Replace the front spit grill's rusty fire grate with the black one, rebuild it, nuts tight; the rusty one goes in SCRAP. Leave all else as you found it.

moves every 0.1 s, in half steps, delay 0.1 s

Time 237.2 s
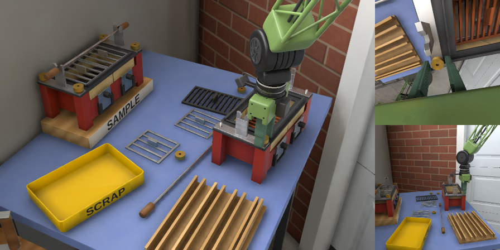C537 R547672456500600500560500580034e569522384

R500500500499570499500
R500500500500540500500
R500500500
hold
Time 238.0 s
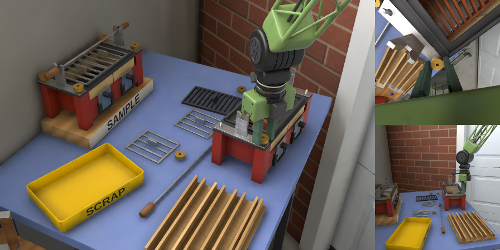C537 R547672456500600500587500549027e569522384

hold
hold
R500500500500488500500
R500500500500458500500
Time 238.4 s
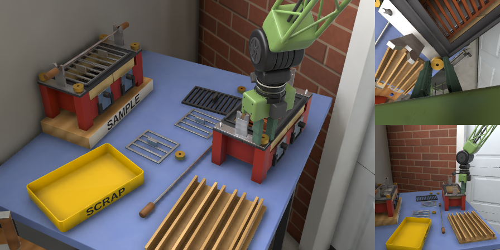C537 R547672456500600500587500549026e569522384

R500500500500432500500
R500500500500422500500
R500500500500420500500
R500500500500418500500
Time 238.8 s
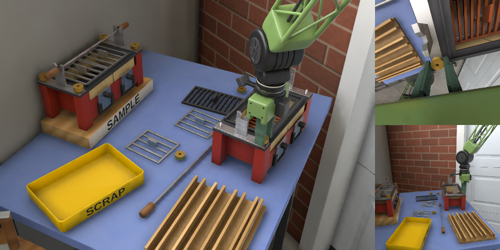C537 R547672456500600500551500586026e569522384

R500500500500418500500
R500500500500420500500
R500500500500420500500
R500500500500420500500
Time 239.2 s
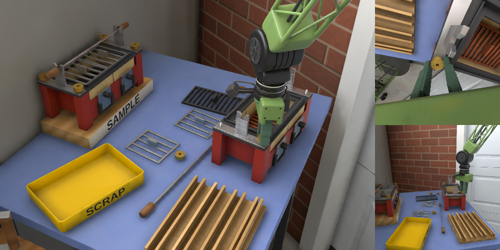C537 R547672456500600500491500600026e569522384

R500500500500420500500
R500500500500420500500
R500500500500420500500
R500500500500418500500
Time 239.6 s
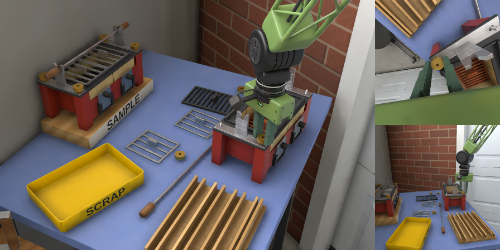C537 R547672456500600500436500576026e569522384

R500500500500418500500
R500500500500420500500
R500500500500420500500
R500500500500420500500
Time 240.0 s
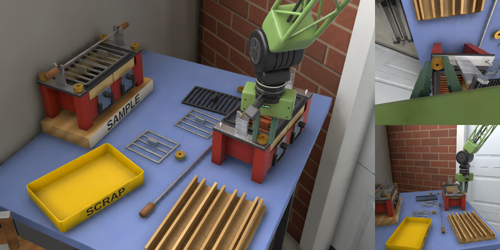C537 R547672456500600500403500525026e569522384

R500500500500420500500
R500500500500420500500
R500500500500420500500
R500500500499418499500
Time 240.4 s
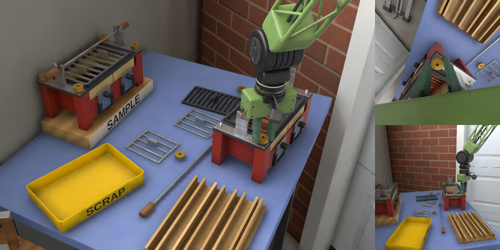C537 R547672456500600500404500471026e569522384

R500500500499418499500
R500500500500420500500
R500500500500420500500
R500500500500420500500
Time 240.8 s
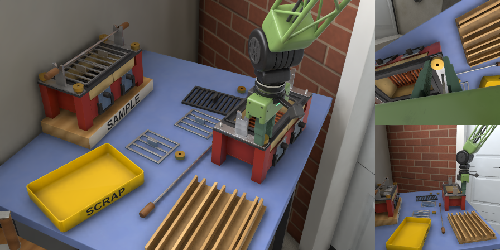C537 R547672456500600500445500416026e569522384

R500500500500420500500
R500500500500420500500
R500500500500418500500
R500500500500418500500
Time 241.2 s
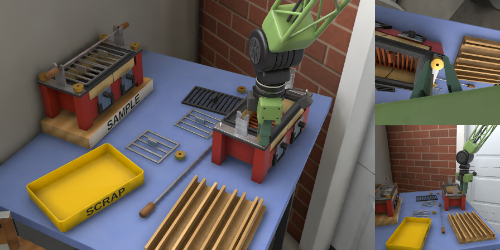C537 R547672456500600500504500400026e569522383

R500500500500420500500
R500500500500420500500
R500500500500420500500
R500500500500420500500
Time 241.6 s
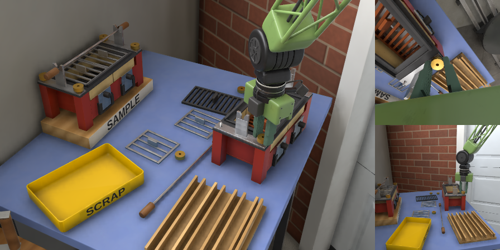C537 R547672456500600500561500421026e569521383

R500500500500420500500
R500500500500420500500
R500500500499418499500
R500500500499418499500
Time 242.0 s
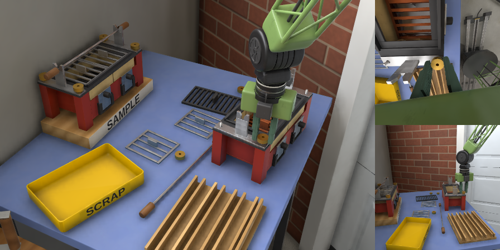C537 R547672456500600500593500463026e569521383

R500500500500436500500
R500500500500468500500
hold
hold
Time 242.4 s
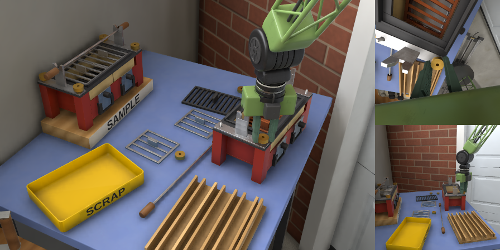C537 R547672456500600500600500508026e569522383

R500500500500500500510
R500500500500500500507
hold
hold
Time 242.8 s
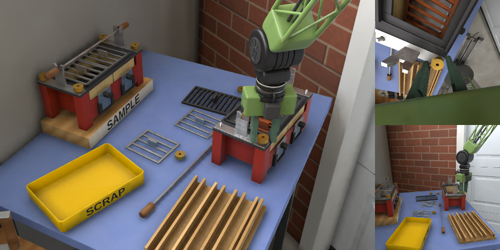C537 R547672456500600500600500508036e569521383

R500500500500504500500
R500500500500532500500
R500500500500562500500
R500500500500576500500
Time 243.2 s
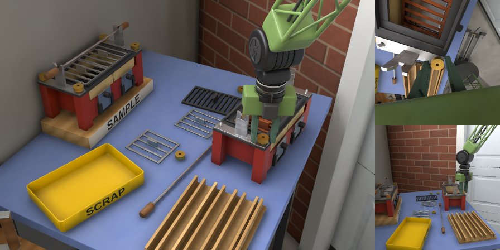C537 R547672456500600500600500498033e569521383

R500500500500580500500
R500500500500582500500
R500500500500582500500
R500500500500580500500
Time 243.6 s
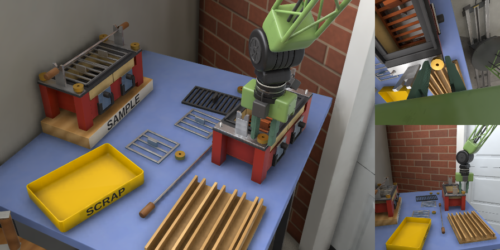C537 R547672456500600500576500435033e569521383

R500500500500580500500
R500500500500580500500
R500500500500580500500
R500500500500580500500
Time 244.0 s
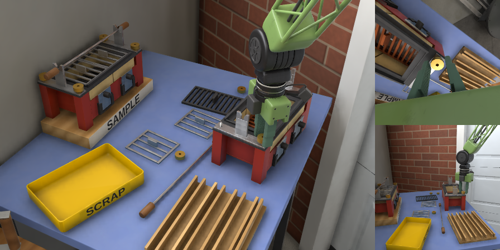C537 R547672456500600500525500403033e569521383

R500500500500580500500
R500500500500580500500
R500500500500580500500
R500500500500582500500
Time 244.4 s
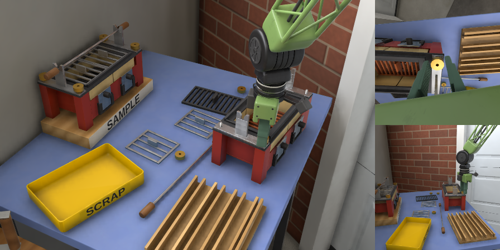C537 R547672456500600500472500404033e569521383

R500500500500582500500
R500500500500580500500
R500500500500580500500
R500500500500580500500
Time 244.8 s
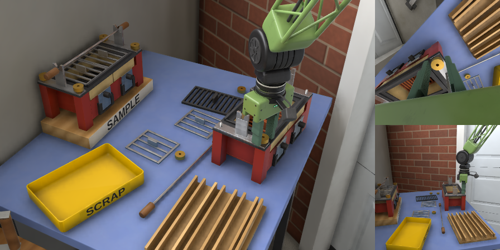C537 R547672456500600500421500439033e569521383

R500500500500580500500
R500500500500580500500
R500500500500580500500
R500500500500580500500
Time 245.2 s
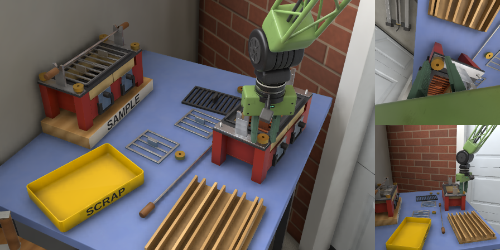C537 R547672456500600500400500503033e569522383

R500500500500580500500
R500500500500582500500
R500500500500582500500
R500500500500580500500
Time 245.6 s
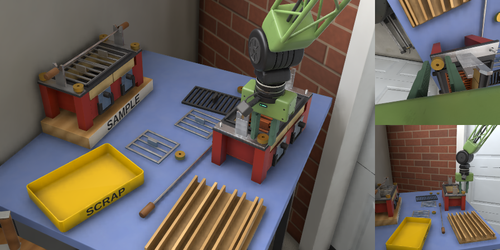C537 R547672456500600500421500561033e569522384

R500500500500580500500
R500500500500580500500
R500500500500580500500
R500500500500580500500
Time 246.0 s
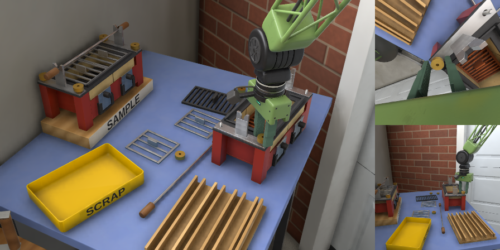C537 R547672456500600500471500596033e569522384

R500500500500580500500
R500500500500580500500
R500500500500580500500
R500500500500582500500
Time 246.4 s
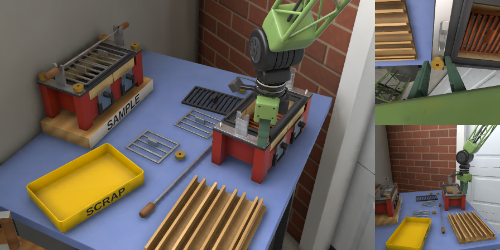C537 R547672456500600500531500595033e569522384

R500500500501582499500
R500500500501580499500
R499500499500572500500
R500500500500542500500
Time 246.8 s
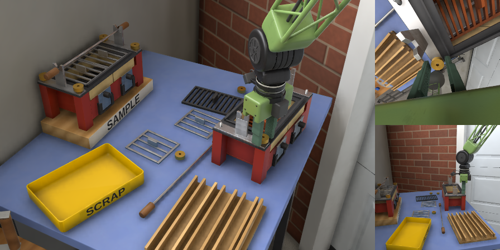C537 R547672456500600500580500560033e569522383

R500500500500514500500
hold
R500500500500498500467
hold
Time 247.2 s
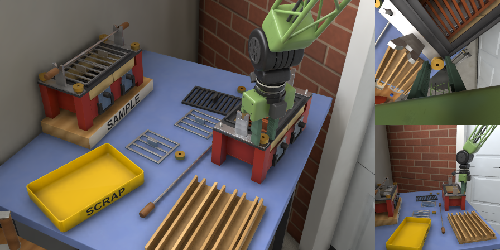C537 R547672456500600500587500549033e569522384

R500500500500500500500
hold
hold
R500500500
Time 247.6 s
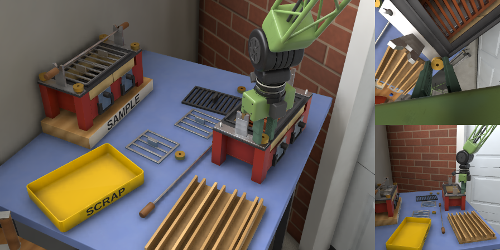C537 R547672456500600500587500549025e569522384

R500500500500492500500
R500500500500462500500
R500500500500434500500
R500500500500422500500
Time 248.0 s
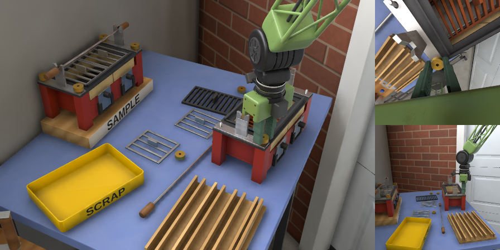C537 R547672456500600500576500566024e569522384

R500500500500420500500
R500500500500420500500
R500500500500418500500
R500500500500418500500
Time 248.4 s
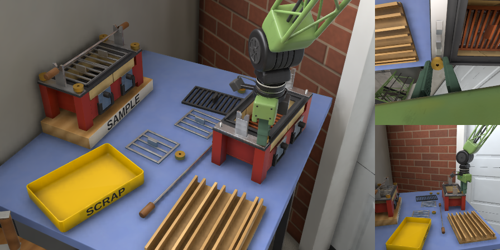C537 R547672456500600500524500597024e569522384

R500500500500420500500
R500500500500420500500
R500500500500420500500
R500500500500420500500
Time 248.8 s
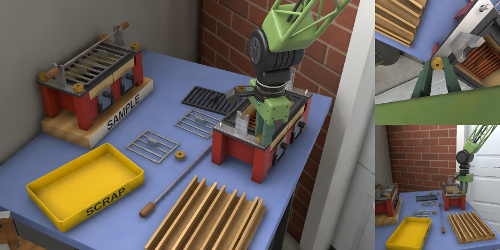C537 R547672456500600500463500593024e569521383

R500500500500420500500
R500500500500418500500
R500500500499418499500
R500500500499420499500
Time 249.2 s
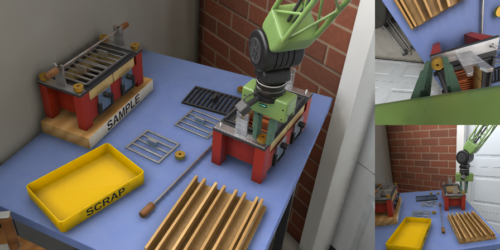C537 R547672456500600500416500554024e569521383

R500500500500420500500
R500500500500420500500
R500500500500420500500
R500500500500420500500
